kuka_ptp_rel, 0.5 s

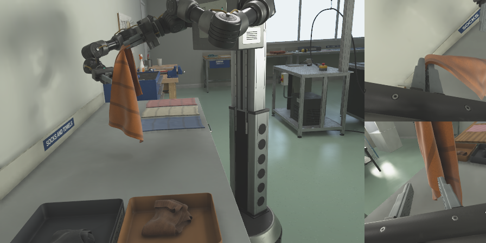R joints 73 20 -81 38 -66 62 13, 623 -99 1143, -17 95 -26, 98 17 0, 45. L joints 72 26 -60 119 -69 -60 59, 621 63 1300, 84 -36 -39, -48 -20 -85, 3. Torso joints 940. Base. Camera 1126 1220 1321, -52 -81 -27, -83 55 -5

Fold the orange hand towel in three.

L: GRIP(0.4)
